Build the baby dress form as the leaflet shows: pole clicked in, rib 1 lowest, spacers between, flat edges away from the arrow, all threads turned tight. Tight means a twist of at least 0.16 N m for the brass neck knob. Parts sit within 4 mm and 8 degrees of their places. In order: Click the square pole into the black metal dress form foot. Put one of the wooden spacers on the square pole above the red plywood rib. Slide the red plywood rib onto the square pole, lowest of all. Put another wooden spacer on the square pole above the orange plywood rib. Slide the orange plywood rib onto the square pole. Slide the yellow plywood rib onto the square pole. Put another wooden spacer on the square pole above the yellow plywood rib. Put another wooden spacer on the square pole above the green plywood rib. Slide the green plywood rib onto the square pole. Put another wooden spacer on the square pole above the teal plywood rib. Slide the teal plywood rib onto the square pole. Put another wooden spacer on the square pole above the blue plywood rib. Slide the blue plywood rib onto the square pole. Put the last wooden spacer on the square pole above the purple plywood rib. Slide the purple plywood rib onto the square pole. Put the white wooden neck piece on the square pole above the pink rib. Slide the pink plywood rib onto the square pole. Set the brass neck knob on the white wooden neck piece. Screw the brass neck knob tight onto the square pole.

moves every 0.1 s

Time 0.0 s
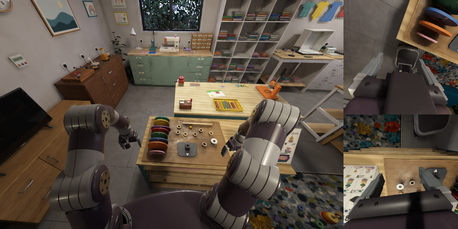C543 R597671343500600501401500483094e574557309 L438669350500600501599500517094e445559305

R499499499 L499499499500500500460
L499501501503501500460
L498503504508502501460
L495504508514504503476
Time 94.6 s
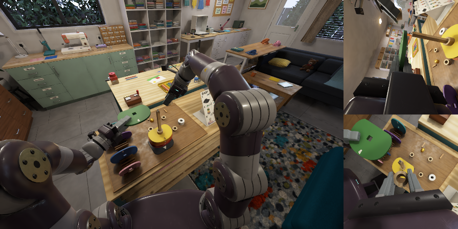C543 R496588367451587508517500598036e540540296 L454596344546500589500600500013e449540260

hold
hold
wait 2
L508499504
L518500510
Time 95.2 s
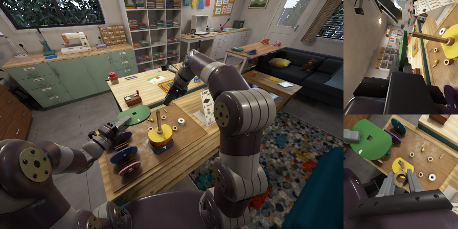C543 R495588367451587508517500599036e541540296 L454596345546500589500600500013e449540260

L530500518
L538501524
L542501526500500501500
L541501525
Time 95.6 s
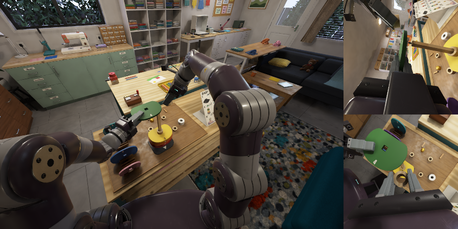C543 R495588367451587509517500598036e540540296 L468597355546500589500600500013e451541265

L534500520
L525500513
L513499506
hold
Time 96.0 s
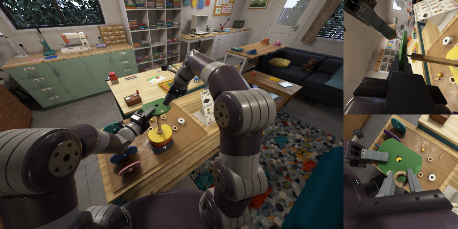C543 R495588367451587508517500598036e540540296 L479597362546500589500600500013e454542269

hold
hold
L500499499
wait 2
L500503498
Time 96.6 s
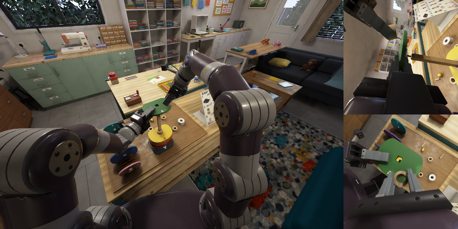C543 R495588367451587508517500599036e540540296 L479597362546500589500600500013e454542269

R499499498 L500508498501499500500
R495501499501500504500 L501513498
R489503501502499508500e501501499 L501516499e501505518
R482506503502499512500e501504500 L501516499
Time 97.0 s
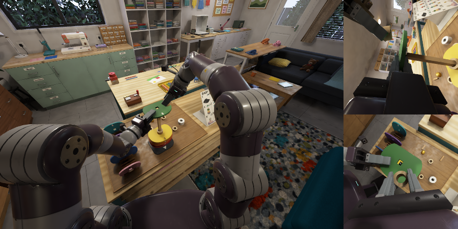C543 R493589368446584509517500599036e541540296 L479602362545500589500600501013e454544274

R476507504503500516500 L500516499
R474508504504500518500 L500517499
R476509503504500517500 L500517498
R483514502503500512500 L500516498500499500500
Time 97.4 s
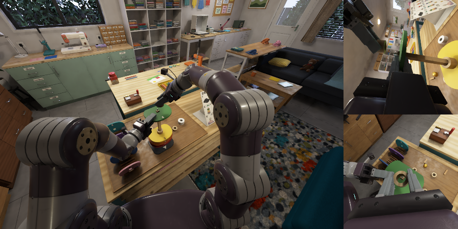C543 R483592369429569512516500599036e540541297 L479609362546500589500600501013e453547281

R491518501502501507500 L500512499
R496516499 L500507499
R499512498500500501500
R500507498
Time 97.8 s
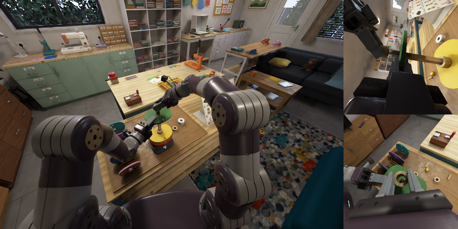C543 R480599370424564513517499599036e540542298 L479612362545500589500600501013e454549284

hold
hold
hold
hold
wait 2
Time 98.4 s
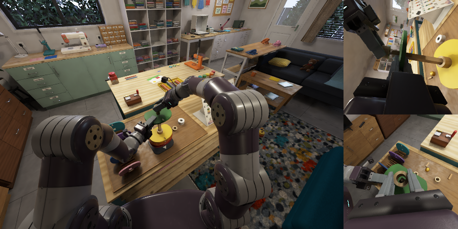C543 R480599370424564513516500599036e540542298 L479612362545500589500600500013e454549284

R500500499 L500508499
R500502499 L500519499
R499507499 L500533499e499525533
R499511499 L500543499e499533542
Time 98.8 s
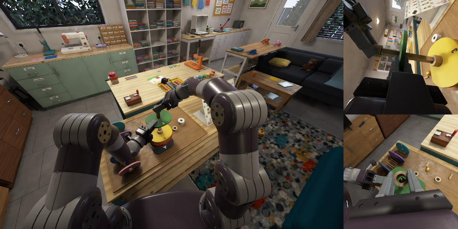C543 R480602370424564513516500599036e540543299 L479623362545500589500600500013e453554291

R500512499e499501502 L500548499e499542542
R501511499 L500548498
R501509499 L499541498
R500506499 L500533498
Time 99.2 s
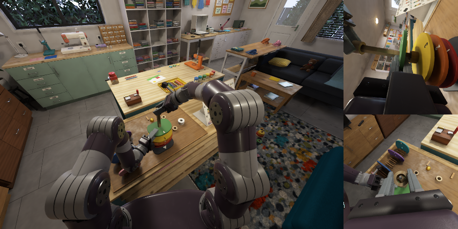C543 R480606370424564513516500599036e539543300 L479641362545499589500600501013e453572306

L500521498
R500500498 L500510498
hold
hold
hold
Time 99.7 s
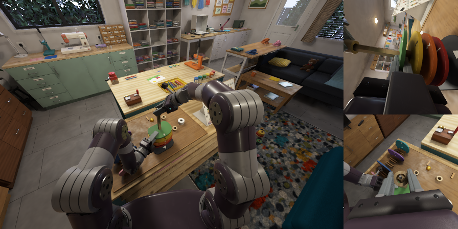C543 R480607370424564513516500599036e539543300 L479646362545500589500600500013e453578309

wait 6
L499499498
hold
hold
R500508499 L499499498500500500510
R500520499 L498499497500500500507
R500534499 L495499491
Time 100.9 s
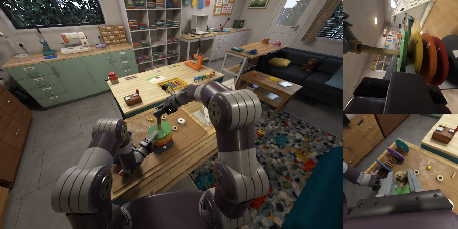C543 R480611370424564513516500599036e539544302 L479646361545500589500600500020e452578309

R500544499 L490499483
R500549499 L482499475498500498500
R500548498 L474497473496500495510
R500541498 L464494482492499490500
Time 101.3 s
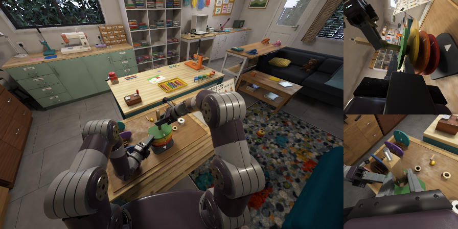C543 R480630370424564513516500599036e537551310 L472645352545501589503600497027e444577306

R501533498 L455492494487498486500
R501521498 L449494503484497484500
R500510498 L447496507484497485500
R500503499 L445496508484496486500
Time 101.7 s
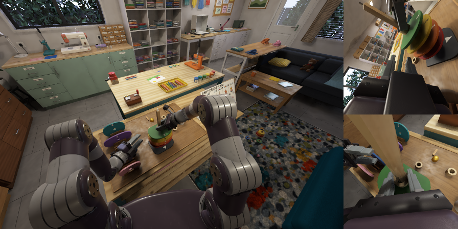C543 R480640370424564513517499599036e536555314 L452643352543510590524595478030e427569298

R500500499500500500519 L445497508484496488500
L446498508483496488500
R502498499 L447498508483496489500
R507494498 L446497507483496489500
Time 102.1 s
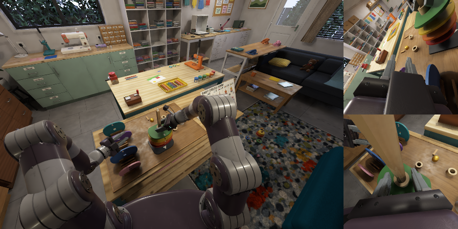C543 R480641370424564513517499599055e536556314 L429643354542523588543581459030e417563290

R513489497 L447497506483495489500
R521482497 L446497506482494490500
R529479500 L448497506483494491500
R533481511500501498500 L457497505486495492500
